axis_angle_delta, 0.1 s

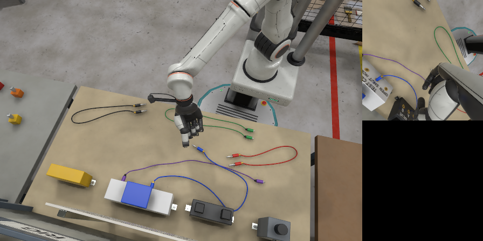R 589 -193 982, 78 45 -45, -45 -11 -89, 13, tips 24 42 154, 24 92 157, 9 61 105, -14 57 94, -31 55 84. Base. Camera 877 -101 1875, -40 -16 -90, -35 94 -1

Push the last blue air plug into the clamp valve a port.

position: -0.9 1.9 -0.5; rotation: 0.30 0.93 -0.22 9.0; gripper: 1.3; index: 0.0 -0.1 0.0; middle: 0.0 0.1 0.0; ring: 0.0 0.0 0.0; little: 0.0 0.0 0.0
base: 0.0 0.0 0.0
